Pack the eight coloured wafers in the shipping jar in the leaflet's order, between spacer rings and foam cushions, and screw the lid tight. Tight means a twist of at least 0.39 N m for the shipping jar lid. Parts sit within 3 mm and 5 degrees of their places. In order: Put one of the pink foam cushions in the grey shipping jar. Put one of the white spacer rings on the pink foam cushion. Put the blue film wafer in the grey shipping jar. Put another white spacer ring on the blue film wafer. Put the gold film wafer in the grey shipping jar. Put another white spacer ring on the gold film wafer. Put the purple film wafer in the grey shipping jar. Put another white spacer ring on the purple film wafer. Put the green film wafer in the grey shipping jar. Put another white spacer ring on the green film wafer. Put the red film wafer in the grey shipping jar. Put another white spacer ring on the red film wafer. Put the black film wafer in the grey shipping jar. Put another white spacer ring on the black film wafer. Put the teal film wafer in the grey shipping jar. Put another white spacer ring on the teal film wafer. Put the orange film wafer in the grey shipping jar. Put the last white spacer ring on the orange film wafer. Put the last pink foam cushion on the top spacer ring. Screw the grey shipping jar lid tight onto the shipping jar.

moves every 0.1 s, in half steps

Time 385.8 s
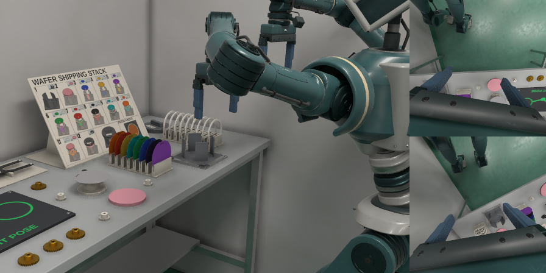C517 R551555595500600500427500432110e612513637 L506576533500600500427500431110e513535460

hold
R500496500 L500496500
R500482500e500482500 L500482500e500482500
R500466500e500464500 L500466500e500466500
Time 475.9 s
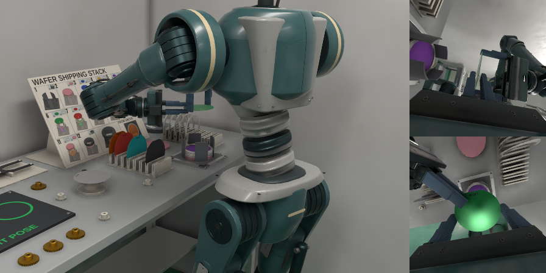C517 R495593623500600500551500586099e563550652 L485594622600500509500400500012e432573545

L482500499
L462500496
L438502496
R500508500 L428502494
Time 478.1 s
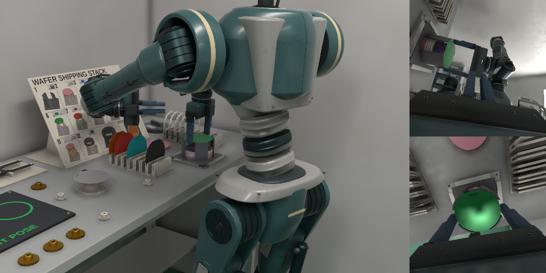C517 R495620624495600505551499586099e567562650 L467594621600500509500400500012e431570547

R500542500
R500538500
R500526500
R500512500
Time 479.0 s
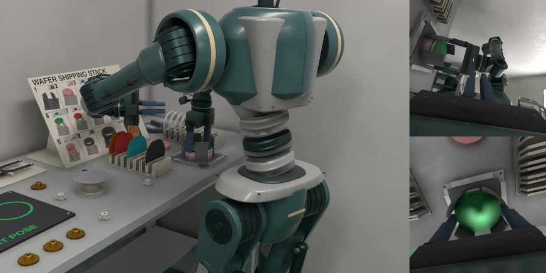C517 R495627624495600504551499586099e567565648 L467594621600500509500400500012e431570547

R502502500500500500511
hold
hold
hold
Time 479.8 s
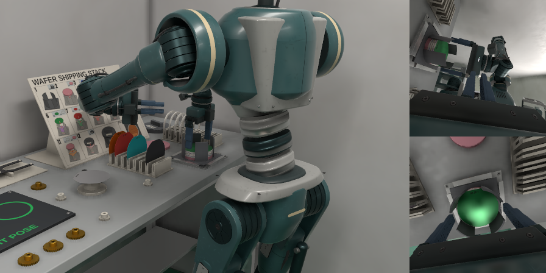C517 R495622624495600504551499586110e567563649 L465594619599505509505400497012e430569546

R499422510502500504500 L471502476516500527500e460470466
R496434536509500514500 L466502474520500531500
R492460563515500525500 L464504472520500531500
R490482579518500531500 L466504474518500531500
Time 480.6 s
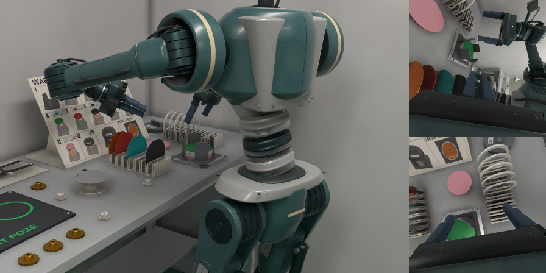C517 R492608651458587525551499586110e587556651 L450595608587546517549418471012e415557528

R491488583520500535500 L465502476518500533500
R490492579520500535500 L465506478520500533500
R492500573520500535500 L465508478520500531500
R493516558518500535500 L467510478520498531500
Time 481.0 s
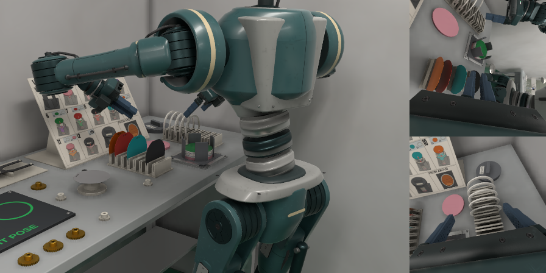C517 R490606665441572536551499586110e598557648 L444596604576561523565434462012e411552518

R494534542518500535500 L471512480518498531500
R497552522518500531500 L471516480518500533500
R498560506516500527500 L473518482518500533500e493482456
R498562498513500525500 L473520482520500533500e495482454
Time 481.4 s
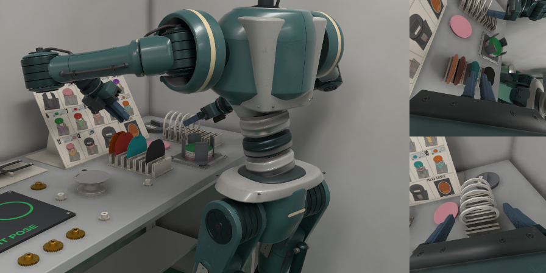C517 R490618671425550544550500586110e602566642 L437600599557575534580461454012e409549508

R500558498511500523500 L475522483520500531500
R502540498509500516500 L477522483520500531500
R502522498 L477524485518500531500
R500506500502502502500 L479526487518498531500
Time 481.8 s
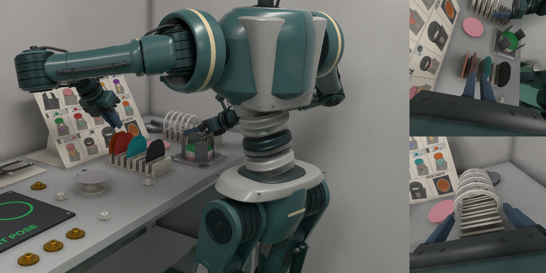C517 R490625671421541546550500587110e604578635 L432605596538580545586487450012e409547498

L484528493516498527500
L494532504511500517500
L505538518
L513542523502500502500
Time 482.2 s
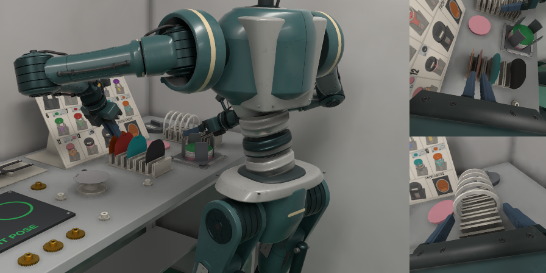C517 R490625671421541546551500586110e604578634 L431612598530581551587500450012e410549496

L513538523
L511526517
L505514510
L502506504
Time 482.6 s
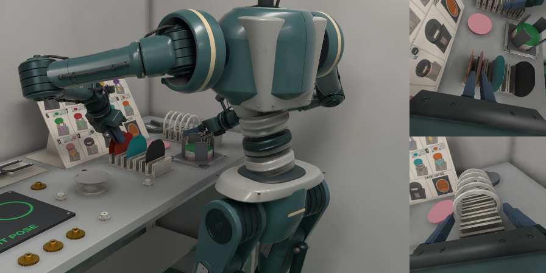C517 R490625671421541546551500586110e604578634 L433617601529581551587500450012e410552501

hold
L500500500
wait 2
R496498502500498502500
R494496504
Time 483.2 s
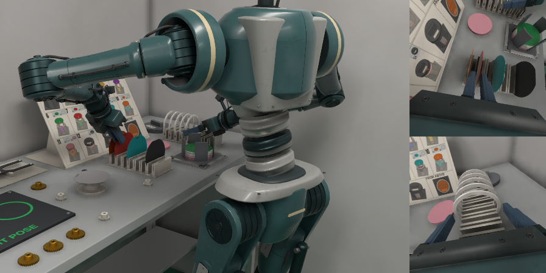C517 R490625671421540546550500587110e604578634 L433617601529581551587500450012e410552501

hold
hold
hold
R500500500500500500485 L500500500500500500488
hold
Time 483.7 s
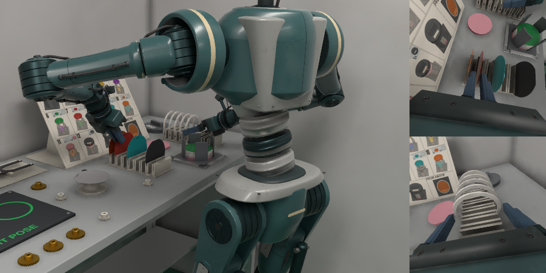C517 R489625671421540546550500587107e603578634 L433617601529581551587500450007e410552501

hold
hold
R500498500 L500496500
R500484500500500500496 L500484500
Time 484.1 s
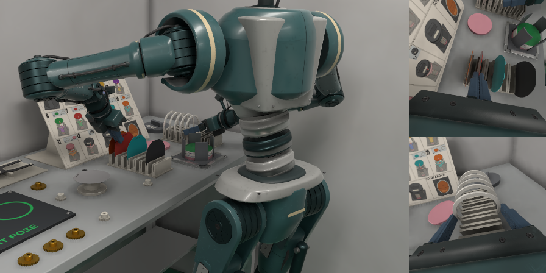C517 R489625671421540546550500587098e603578635 L433617601529581551587501450000e410552501

R500464500 L500466500
R502446496498500496500 L500444500
R502440492496500492500 L502430498
R503456482489500483500 L506418496498500496500e494462494
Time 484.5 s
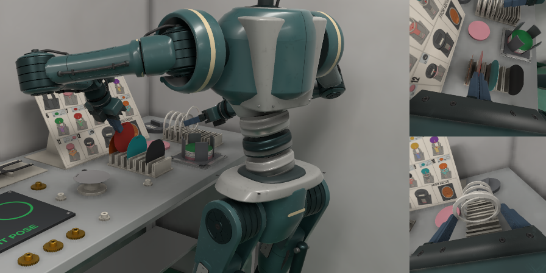C517 R489615671422543545550500586098e604570639 L433607601529581551587501450000e409548499

R504478472484500473500 L510416495493500490500e494462498
R506488468482500467500 L522438491489500483500e498482504
R506488466480500465500 L531466486484502473500e500498508
R504488464480498465500 L537488484480502469500e499500512
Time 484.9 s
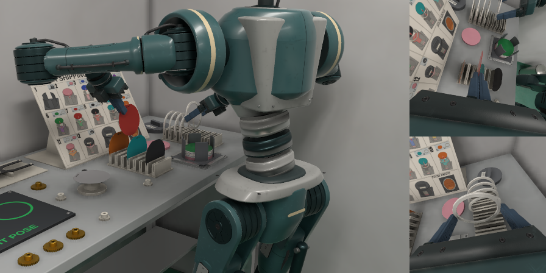C517 R490610664434564539551500586098e601560645 L437593599539580545586486451000e409543500

R506488464480498467500 L539496484480500469500e499504512
R508488463480500467500 L539498484480500467500
R508488463480500467500 L537498484482500467500
R506492462480500465500 L537500484482502469500
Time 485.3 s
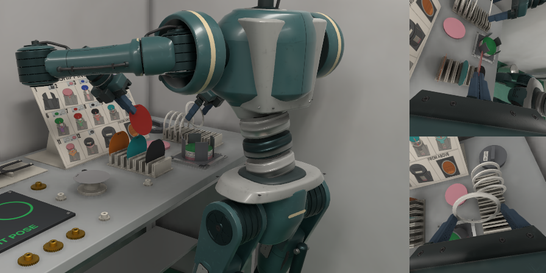C517 R492608656451583528550500587098e593556650 L446593595558574534579460454000e409545502

R506494462482500465500 L537500484482502469500
R506496460482500467500 L537498484482500469500
R508498457480500467500 L537498484482500469500
R508504457480500467500 L537498484480500469500
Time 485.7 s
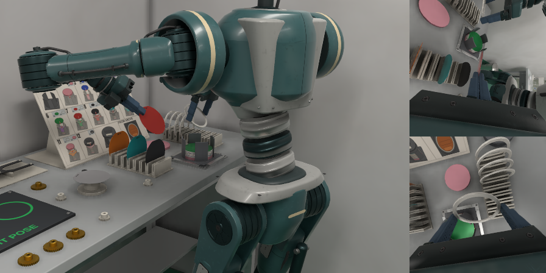C517 R493607648473595515550500587098e582554652 L454592592574563525567437461000e409548504

R508508457482500467500e442492503 L535498486480500467500
R507510455482500467500 L535496486482500467500
R507512452482500467500 L535496484482502469500
R507518450482500467500 L531496486484502473500
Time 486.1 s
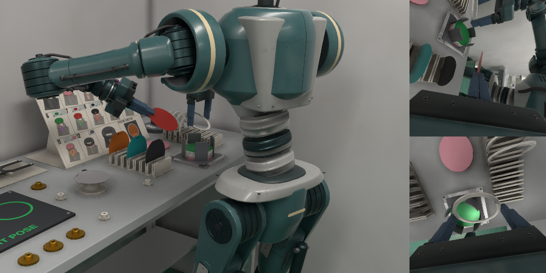C517 R494609639494600503550500587098e570554652 L460592589585549518552420470000e410552506

R505520450482502467500 L525496489487500477500
R507520452482502467500 L516498493491500484500
R507518454482500469500 L508500498496500492500
R506514460485500475500
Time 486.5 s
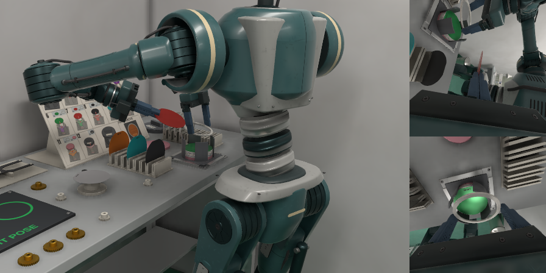C517 R496613627521597488551500586098e558557650 L465591587592537514539411477000e411555506

R502508470489500483500
R501504484493500490500
R502504494498500496500
R502502498
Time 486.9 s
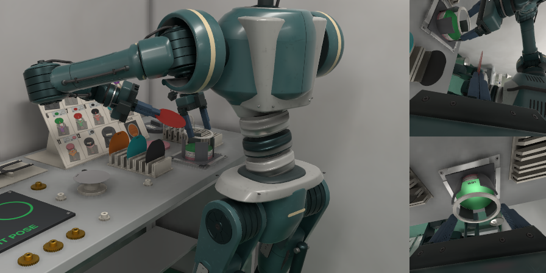C517 R496615623529594482551500586098e554558648 L465591587592537514539411477000e411555506

hold
hold
hold
R500502500498500496500
R498502500496500494500
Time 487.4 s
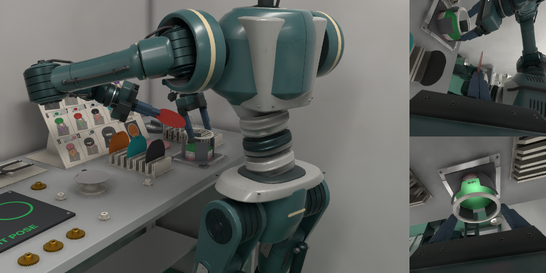C517 R496615623531593481551500586098e553559648 L465591587592537514539411477000e411555506

R498504500496500494500
R498504498498500496500
R500512498
R500520500
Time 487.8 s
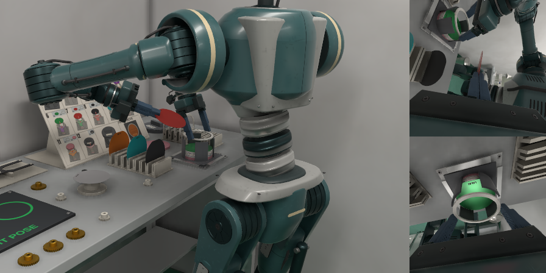C517 R496617623533592480551500586098e552559647 L465591587592537514539411477000e411555506

R500534500
R500544500
R502540500
R500526500
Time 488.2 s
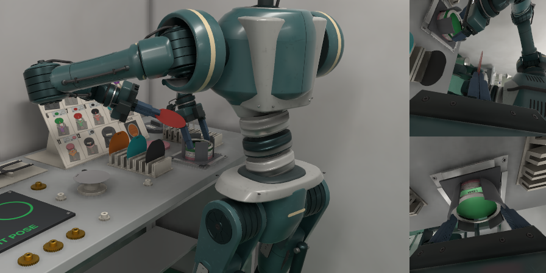C517 R496625623533592480551500586098e551563646 L465591587592537514539411477000e411555506

R500514500
hold
hold
hold
R500498500500500500512
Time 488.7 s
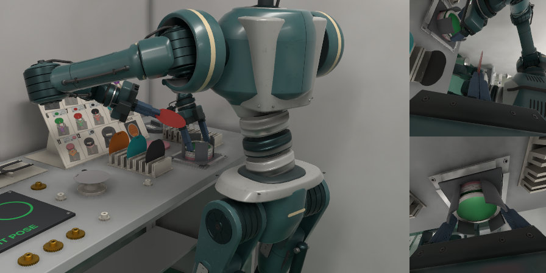C517 R496626623533592480551500586098e551564645 L465591587592537514539411477000e411555506

hold
hold
hold
R500492500
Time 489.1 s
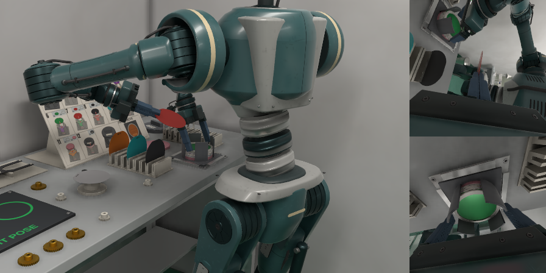C517 R496626623533592480551500586110e551564646 L465591587592537514539411477000e411555506

R500474500
R498450500502502502500
R498426502504502508500e513460519
R498412502509500518500 L502500502498500498500
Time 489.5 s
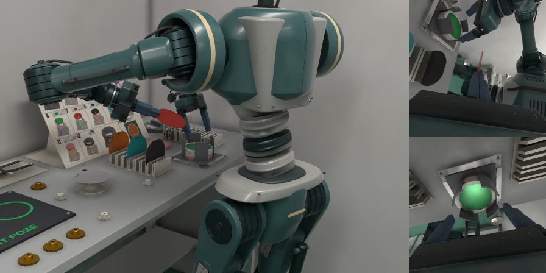C517 R496613623529594482552500586110e553559648 L465591587592537514539411477000e411555506

R498412502515500525500 L504500504496500494500
R496416502518500531500 L507504510491500486500
R494416504520500533500 L509506516487500477500
R494428504516500527500 L509508522484500473500
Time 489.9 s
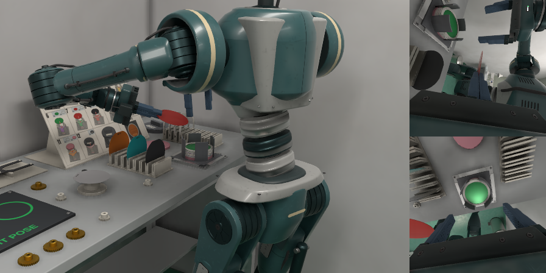C517 R495595623507600496551500586110e560550652 L467592590596526512528405484000e412558510

R496450502511500519500 L511508523482500471500
R498470500507500512500 L514506527482500469500
R498488500 L516506531482500469500
L525506547485500475500
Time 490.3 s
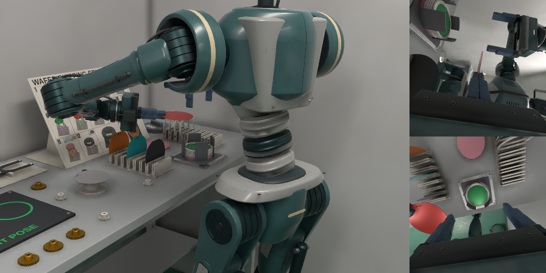C517 R495589623500600500551500586110e563547653 L470594596599506510506400497000e416566518

L538504568489500483500
L549502581496500492500
L553500585e539506586
L549498583
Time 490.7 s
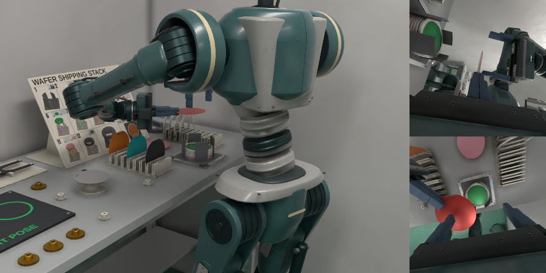C517 R494589623500600500551500586110e563547653 L480594613600500509500400500000e424570535

L542500574
L531502552
L518500529
L507500510
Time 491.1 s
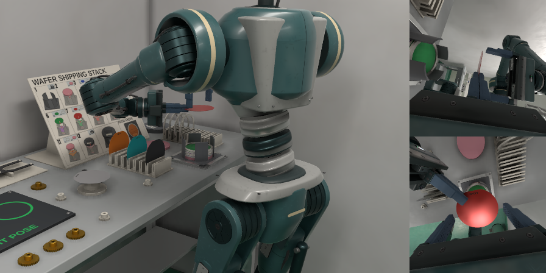C517 R495590624500600500551500586110e563547653 L486594622600500509500400500000e431570546

L500500502
hold
hold
R500506500
R500514500
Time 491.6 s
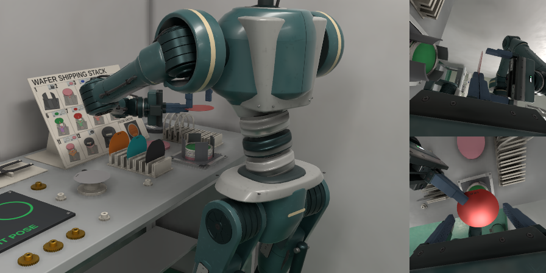C517 R494590623500600500551500586110e563547653 L486594623600501509501400500000e431570546

R500518498
R500518498
hold
R500504500
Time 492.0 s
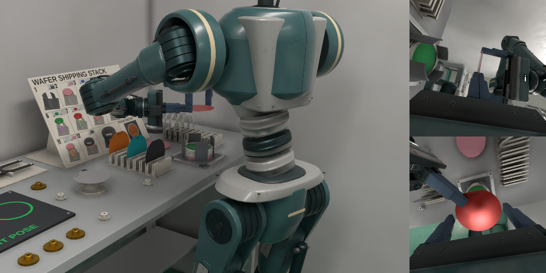C517 R494593623500600500551500586110e563549653 L486594623600501509501400500000e431570546

hold
hold
R500500500500500500487
hold
hold
